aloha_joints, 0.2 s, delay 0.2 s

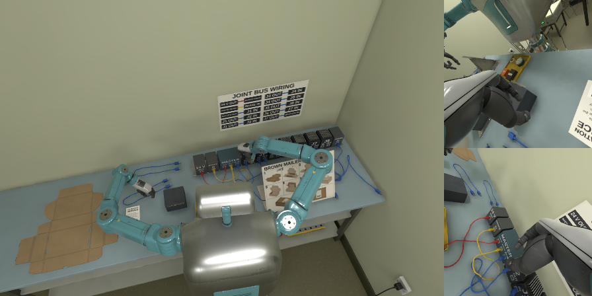R joints 121 47 -115 109 87 -44 27, 513 -151 265, 3 1 -100, 79 61 3, 14, tips 15 26 125, 15 68 126, 6 43 74. L joints 79 66 -80 74 122 -91 -105, 431 399 146, 3 -2 -100, 35 94 -1, 15, tips 15 -26 124, 15 -68 125, 6 -43 74. Torso joints 353. Base. Camera -392 32 1492, 63 -5 -78, -14 -99 -5
[1.383, 1.144, -1.399, 1.290, 2.123, -1.589, -1.831, 0.16, 0.015, -0.026, 0.124, 0.015, -0.068, 0.125, 0.006, -0.043, 0.074, 2.113, 0.827, -2.001, 1.904, 1.525, -0.773, 0.475, 0.15, 0.015, 0.026, 0.125, 0.015, 0.068, 0.126, 0.006, 0.043, 0.074, 0.353, 0.000, 0.000, 0.000]

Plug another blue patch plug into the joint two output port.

[1.379, 1.153, -1.397, 1.290, 2.123, -1.585, -1.844, 0.15, 0.016, -0.025, 0.124, 0.016, -0.067, 0.125, 0.006, -0.043, 0.074, 2.116, 0.815, -2.000, 1.905, 1.520, -0.777, 0.488, 0.14, 0.015, 0.026, 0.125, 0.015, 0.068, 0.125, 0.006, 0.043, 0.075, 0.353, -0.001, 0.022, -0.057]
